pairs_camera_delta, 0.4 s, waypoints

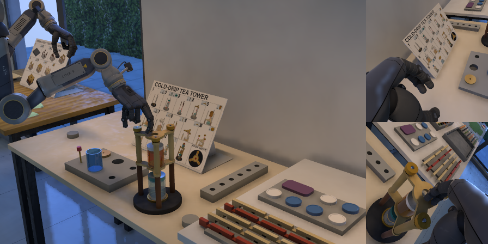R -148 14 1431, 2 94 34, 86 16 -48, 78, tips 15 0 124, 23 93 125, 6 93 125, -10 41 65, -22 40 58. L -507 -285 1881, 3 100 -8, -100 3 -2, 32, tips 15 -24 124, 24 -70 125, 6 -70 125, -10 -40 66, -21 -39 60. Base. Camera 772, -2 -94 -35

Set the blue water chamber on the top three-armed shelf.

R: position x=-7 y=-29 z=-4 rotation rx=+0.0 ry=-1.9 rz=-0.6 grip=+1 thumb thumb_x=+0 thumb_y=+0 thumb_z=+0 index index_x=+0 index_y=+0 index_z=+0 middle middle_x=+0 middle_y=-1 middle_z=+0 ring ring_x=+0 ring_y=-1 ring_z=+1 little little_x=+0 little_y=+0 little_z=+1 | L: position x=+0 y=+0 z=+0 rotation rx=+0.0 ry=+0.0 rz=+0.1 grip=+1 index index_x=+0 index_y=-1 index_z=+0 middle middle_x=+0 middle_y=+1 middle_z=+0 ring ring_x=+0 ring_y=+0 ring_z=-1 little little_x=+0 little_y=+0 little_z=+0 | base forward=+0 left=+0 turn_left=+0.0
